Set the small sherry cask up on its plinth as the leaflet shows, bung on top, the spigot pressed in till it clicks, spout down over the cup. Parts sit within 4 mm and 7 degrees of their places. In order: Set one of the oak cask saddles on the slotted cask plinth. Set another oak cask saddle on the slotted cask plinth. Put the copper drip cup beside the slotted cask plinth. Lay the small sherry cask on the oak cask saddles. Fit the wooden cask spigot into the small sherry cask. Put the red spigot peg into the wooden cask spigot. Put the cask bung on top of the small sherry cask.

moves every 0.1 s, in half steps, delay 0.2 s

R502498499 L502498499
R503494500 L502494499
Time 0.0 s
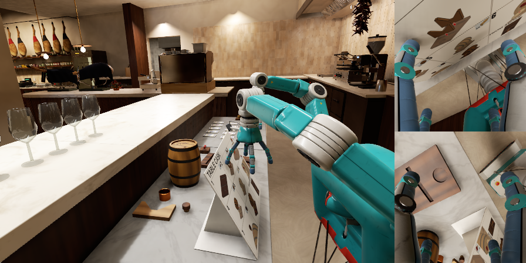C516 R573574528501600500495500400126t500427623i572500623m500572623r428500623e642541534 L543579432500600501505499600126t500573623i573500623m500427623r427500623e567541366

R503486500e503486495 L503486500e497496500
R503478500e505474493 L504476502e496490501
R503470500e505464493 L503468500e497480500
R502462499e506456492 L502462499e500472500
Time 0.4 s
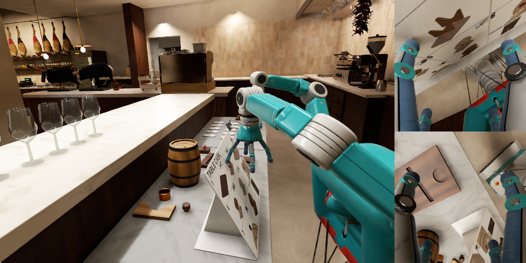C516 R573571529501600500495500400126t500427623i572500623m500572623r428500623e642538533 L543577433500600501506499600126t500573623i573500623m500427623r427500623e567540366

R502452499e505450490 L503454500e503466503
R502446499501500502500e504448489 L503448500e504464505
R503446500e504448489 L501446502e505464506
R503450500e502450490 L502450499e504464505
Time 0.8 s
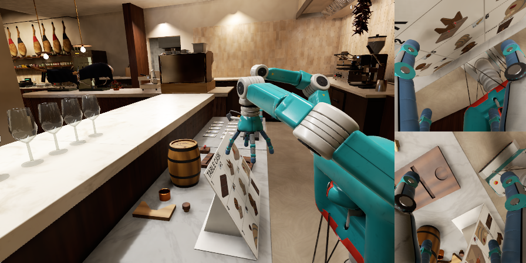C516 R573562528501600500495500400126t500427623i572500623m500572623r428500623e643527531 L543567432500600501506499600126t500573623i573500623m500427623r427500623e568533367

R500454500e502452493 L502454499e504464502
R500456500e500452494 L500454500e504462502
R502454499e502452496 L501456502e504462502
R502454499e500452494 L503454500e504462502
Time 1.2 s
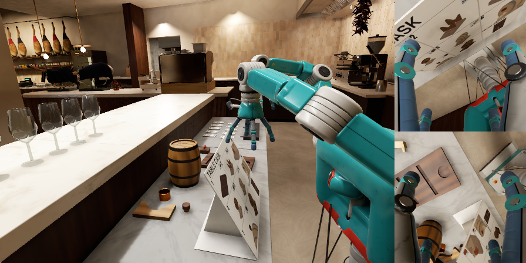C516 R573552529501600500495500400126t500427623i572500623m500572623r428500623e643517529 L543557432500600501506499600126t500573623i573500623m500427623r427500623e569525368

R500458500e500454494 L502458499e503464500
R500460500e502456496 L500460500e503464500
R501456502e502454496 L500458500e503464503
R503456500e502454496 L501456502e501462502
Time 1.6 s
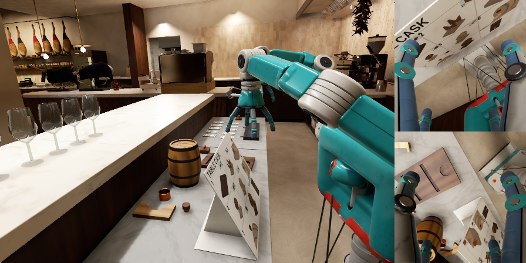C516 R573543528501600500495500400126t500427623i572500623m500572623r428500623e644506528 L543548432500600501506499600126t500573623i573500623m500427623r427500623e569516368

R502456499e502452496 L503454500e503460500
R500454500e500452494 L502454499e503460500
R500454500e500454494 L500456500e501462502
R502456499e499454496 L500456500e503462503
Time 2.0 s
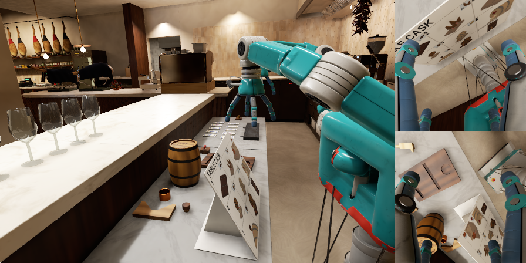C516 R573534529500600500495500400126t500427623i572500623m500572623r428500623e644496527 L543539432500600501506499600126t500573623i573500623m500427623r427500623e570508369

R502456499e499456496 L501456502e501462502
R502456499e499456496 L503456500e501462502
R500460500e500456497 L502458499e500462500
R500456500e499454496 L499456498e500462500
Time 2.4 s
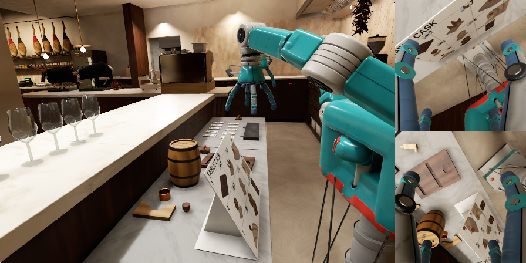C516 R573524528501600500495500400126t500427623i572500623m500572623r428500623e644486526 L543530433500600501506499600126t500573623i573500623m500427623r427500623e571500369

R501456502e499454496 L500458500e500462500
R503456500e500454494 L501456502e501462502
R502456499e499456496 L503456500e501462502
R502460499e499456496 L503458500e499464498
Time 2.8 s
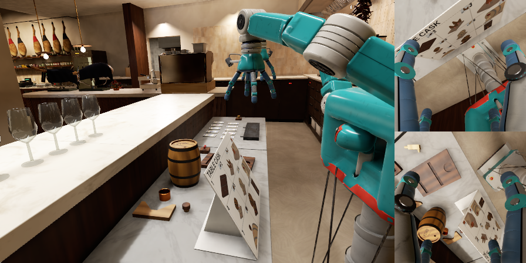C516 R573516529501600500495500400126t500427623i572500623m500572623r428500623e644476525 L543521432500600501506499600126t500573623i573500623m500427623r427500623e571491370

R500466500e502458499 L500468500e495468497
R501476502e500466500 L500478500e493476495
R501488502e499480498 L502486499e495488497
hold
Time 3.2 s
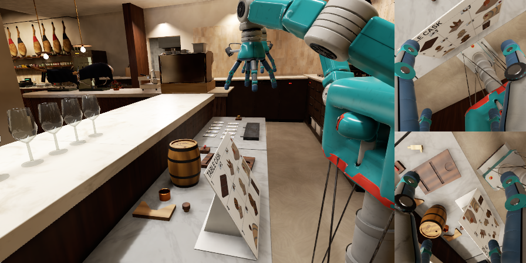C516 R573509529501600500495500400126t500427623i572500623m500572623r428500623e644467525 L543515432500600500506500600126t500573623i573500623m500427623r427500623e570484369

hold
R502494499 L501496502
hold
hold
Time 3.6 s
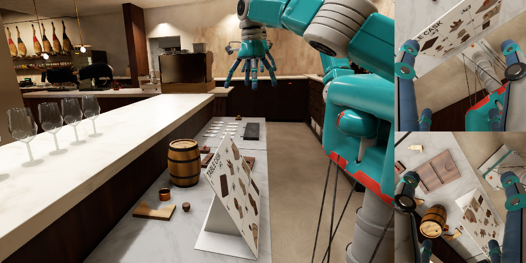C516 R573509529501600500495500400126t500427623i572500623m500572623r428500623e644467524 L542514432500600501506499600126t500573623i573500623m500427623r427500623e570484369

L502496499 E520500
hold
hold
hold
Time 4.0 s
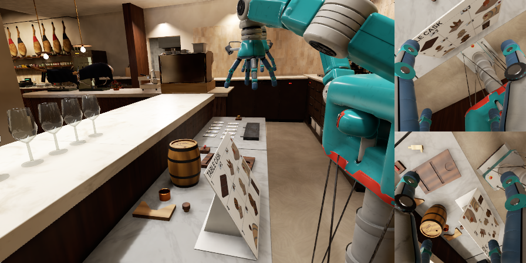C516 R573508528501600500495500400126t500427623i572500623m500572623r428500623e644467524 L543514432500600501506500600126t500573623i573500623m500427623r427500623e570484369

hold
hold
E500507
E503529
E507562
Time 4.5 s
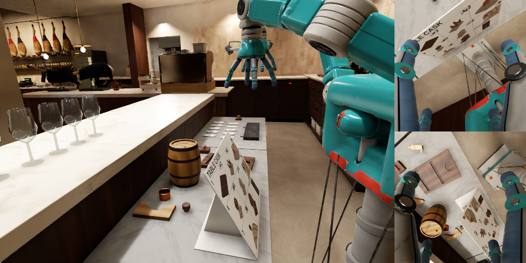C516 R573508528501600500495500400126t500427623i572500623m500572623r428500623e644467524 L543514432500600501506500600126t500573623i573500623m500427623r427500623e570484369

E511593
E513612
E513613
E510594
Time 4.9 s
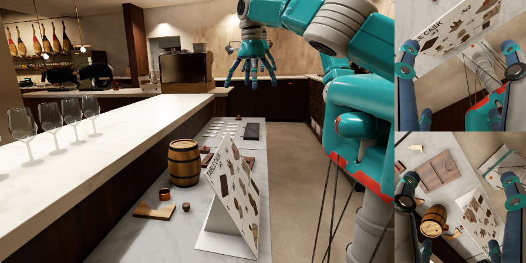C516 R573508528501600500495500400126t500427623i572500623m500572623r428500623e644467524 L543514432500600501506499600126t500573623i573500623m500427623r427500623e570484369

E507561
hold
hold
hold
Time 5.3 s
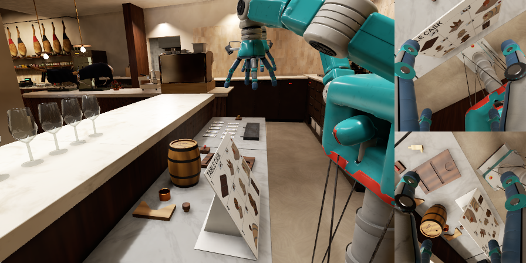C516 R573508528501600500495500400126t500427623i572500623m500572623r428500623e644467524 L543514432500600501506499600126t500573623i573500623m500427623r427500623e570484369

hold
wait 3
B496500494
B489500483
R507496500500500500500 B482500468
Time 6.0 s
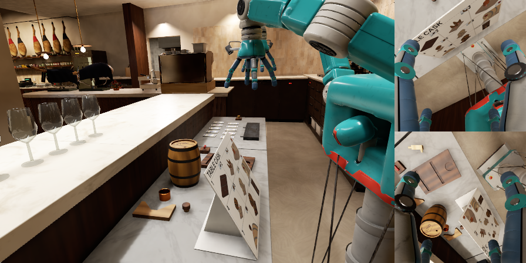C516 R573508528501600500495500400126t500427623i572500623m500572623r428500623e645467524 L543514432500600501506499600126t500573623i573500623m500427623r427500623e570484369

R514496500 L513494501 B475500455
R510496500 L508496501 B468499442
B462499430
R503498500 L501498502 B459498418
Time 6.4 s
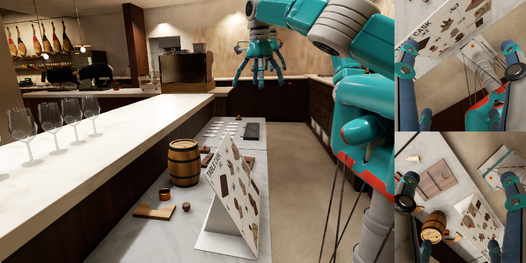C516 R593508532501600500486500401126t500427623i572500623m500572623r428500623e667467521 L554514439500600501514499599126t500573623i573500623m500427623r427500623e577484375

B457498410
R503498500 B456497403
R503496500 B457496400
B459495402
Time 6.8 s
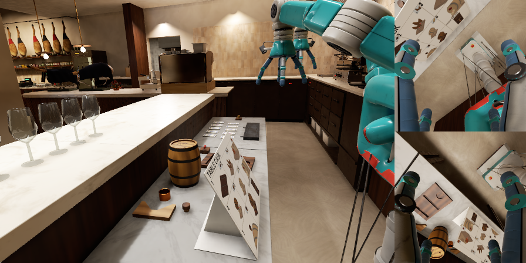C516 R633509535501600500469500405126t500427623i572500623m500572623r428500623e705467511 L578514451500600501531500595126t500573623i573500623m500427623r427500623e590484384

B463494406
B469493417
B475492426
B483491439
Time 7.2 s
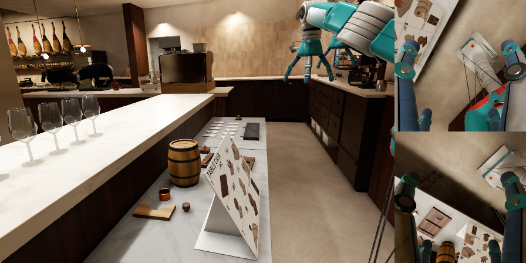C516 R677508532500600500451500413126t500427623i572500623m500572623r428500623e738467496 L606514460500600501550500587126t500573623i573500623m500427623r427500623e602484392

B491491455
R496498500 L496498500 B501490470
B511489478
R494500504 B520489483
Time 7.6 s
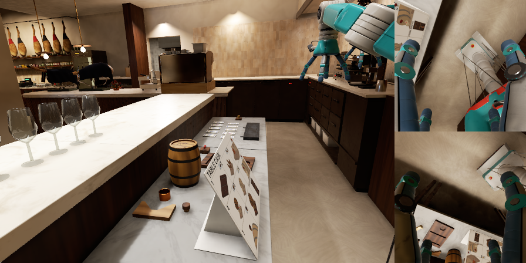C516 R694508529501600500442500418126t500427623i572500623m500572623r428500623e753467487 L617514465500600501558500581126t500573623i573500623m500427623r427500623e605484399

B530490488
R496498500 L496498499 B539490486
B548490478
L499500504 B555490471
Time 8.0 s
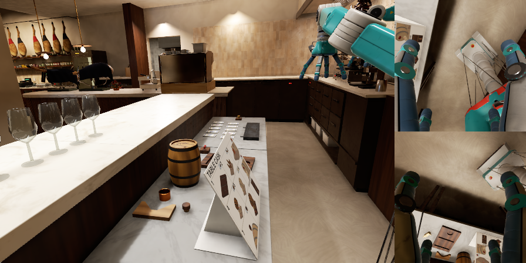C516 R701508534500600500434500425126t500427623i572500623m500572623r428500623e753467487 L618514478500600501566500575126t500573623i573500623m500427623r427500623e598484414

R501500504 B561490465
B567490461
B570489457
B572489454
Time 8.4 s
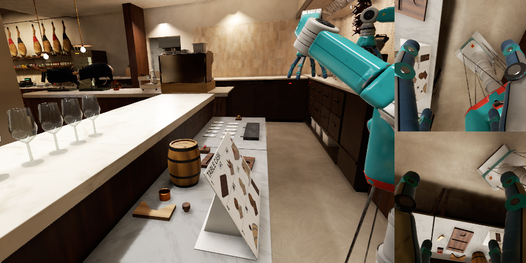C516 R704508546501600500424500436126t500427623i572500623m500572623r428500623e748467492 L613514503500600501577499564126t500573623i573500623m500427623r427500623e583484445

B573488454
B573487456
B571487457
R502498500 B567486460
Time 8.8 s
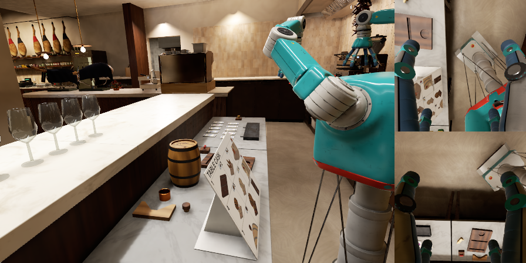C516 R710508560500600500413500451126t500427623i572500623m500572623r428500623e743467499 L612514535500600501588499548126t500573623i573500623m500427623r427500623e572484484

B563485465
B556484472
B549483478
B541483486
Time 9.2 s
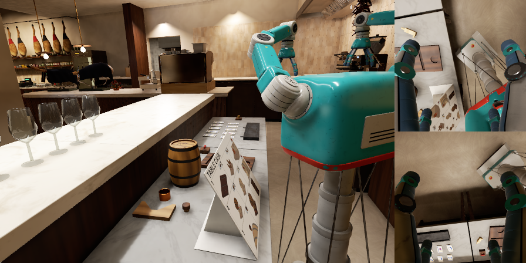C516 R718508574500600499405500469126t500427623i572500623m500572623r428500623e739467505 L617514568500600500595500530126t500573623i573500623m500427623r427500623e568484520

R499498496 L501496496 B533482494
B523481502
R500496494 B512480510
B504480520
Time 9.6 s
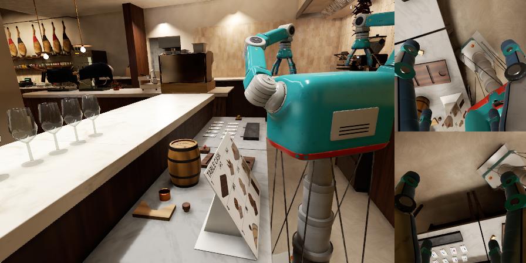C516 R722509580500600499403500478126t500427623i572500623m500572623r428500623e737467510 L621514584500600500598500522126t500573623i573500623m500427623r427500623e568484539

B499480522
L499498498 B498481521
B498482520
B498482529
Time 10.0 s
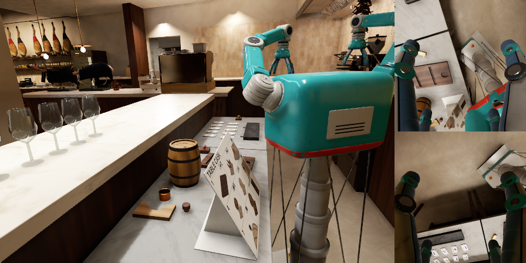C516 R717508585500600499404500473126t500427623i572500623m500572623r428500623e736466517 L617514583500600501596499526126t500573623i573500623m500427623r427500623e565484538

B497483536
R498496498 B497485540
L498498498 B498486545
B498487553
